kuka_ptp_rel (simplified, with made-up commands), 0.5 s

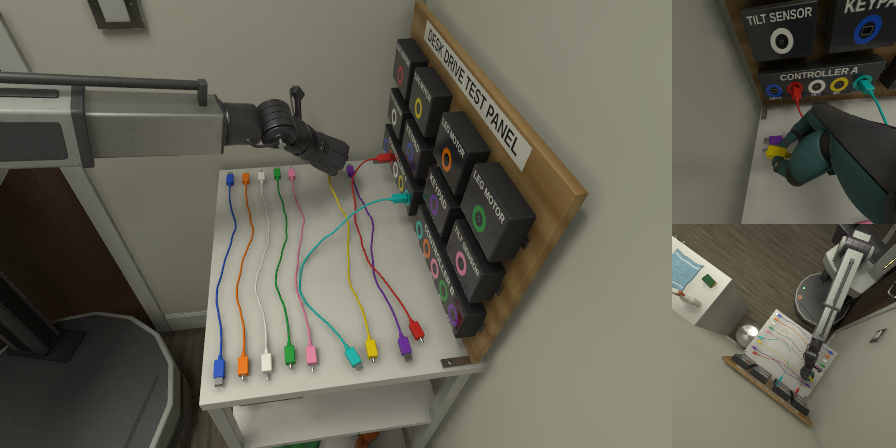R joints -31 77 172 20 -36 38, 675 469 77, -15 65 -74, 98 -2 -21, 0, tips 15 37 121, 16 63 122, 7 32 71, -8 28 65, -17 31 57. Torso joints 646. Base. Camera 778 -288 644, -8 69 -72, 99 13 2

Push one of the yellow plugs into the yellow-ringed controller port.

PTP_REL {A1 0.29, A2 7.57, A3 -56.8, A4 -12.03, A5 -10.44, A6 28.90}
GRIP(0.5)
